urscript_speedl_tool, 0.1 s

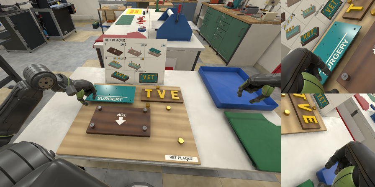R 455 356 339, 0 100 1, -57 0 82, 17, tips 15 24 124, 16 70 126, 6 43 74, -10 40 66, -21 39 60. L -241 406 369, 0 100 -1, -50 0 -87, 17, tips 15 -24 125, 16 -69 125, 6 -43 74, -10 -40 66, -22 -39 59. Base. Camera 531, 0 70 71, 100 0 0

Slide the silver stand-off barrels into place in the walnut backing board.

speedl(in_tool([0.000, 0.000, 0.000, 0.00, 0.00, 0.00]), a=5) # right
rq_move(208) # right
set_thumb([0.000, 0.000, 0.000]) # right
set_index([0.000, 0.000, 0.000]) # right
set_middle([0.000, 0.000, 0.000]) # right
set_ring([0.000, 0.000, 0.000]) # right
set_little([0.000, 0.000, 0.000]) # right
speedl(in_tool([0.003, -0.003, -0.001, 0.00, 0.00, 0.00]), a=5) # left
rq_move(209) # left
set_thumb([0.000, 0.000, 0.000]) # left
set_index([0.000, 0.000, 0.000]) # left
set_middle([0.000, 0.000, 0.000]) # left
set_ring([0.000, 0.000, 0.000]) # left
set_little([0.000, 0.000, 0.000]) # left
set_base([0.036, -0.073, 0.50])
